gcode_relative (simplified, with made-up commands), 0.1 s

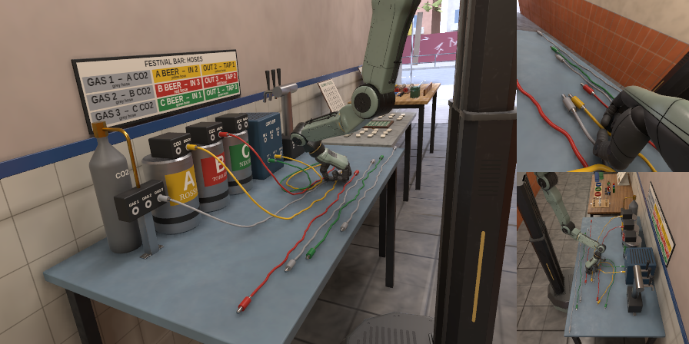R 293 -314 797, 3 -23 -97, -99 -11 0, 0, tips 22 41 128, 25 68 131, 8 52 90, -13 48 80. Base. Camera 130 1064 1309, 32 -90 -31, -95 -31 -9

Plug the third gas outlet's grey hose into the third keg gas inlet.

M100 (thumb) 0.5 2.3 0.1
M100 (index) -0.1 -1.7 0.1
